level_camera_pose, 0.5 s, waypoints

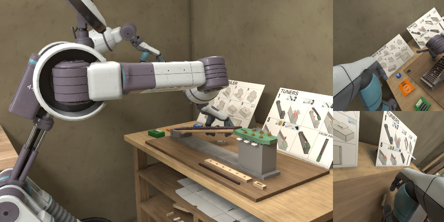R 243 516 1613, 3 100 -2, 92 -4 -39, 28, tips 24 25 134, 24 92 135, 9 54 93. L -82 215 1881, 1 100 0, -94 0 -35, 42, tips 22 -16 147, 21 -101 148, 9 -55 93. Base. Camera 566, -1 23 97, 100 4 0
R561629653503600498592496461028t500500500i500500500m500500500 L479554720501600500406500465042t500500500i500500500m500500500 B500500500

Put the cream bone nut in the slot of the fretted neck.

R563637653503600498592496461029t500499500m500500499 L479554720501600500406500465041t499499500m500500499
